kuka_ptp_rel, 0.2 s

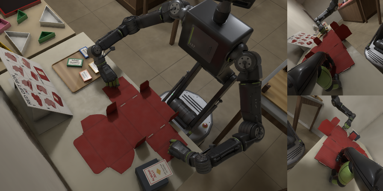R joints 34 44 -29 78 98 -84 -78, 463 -252 0, 0 18 -98, 1 98 18, 15, tips 17 26 107, 17 68 108, 6 44 75, -10 40 66, -21 39 59. L joints 34 46 -30 78 98 -84 -79, 460 262 1, 0 -17 -99, -1 99 -17, 15, tips 17 -25 107, 17 -68 108, 6 -43 75, -10 -40 66, -21 -39 59. Torso joints 414. Base. Camera 881 418 1171, -37 -37 -85, -76 65 5

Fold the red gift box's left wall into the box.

R: PTP_REL {A1 0.21, A2 0.15, A3 0.11, A4 0.49, A5 0.09, A6 -0.20, A7 0.57}
R: GRIP(12.4)
L: PTP_REL {A1 0.09, A2 0.24, A3 0.15, A4 0.53, A5 0.14, A6 -0.17, A7 0.49}
L: GRIP(0.8)
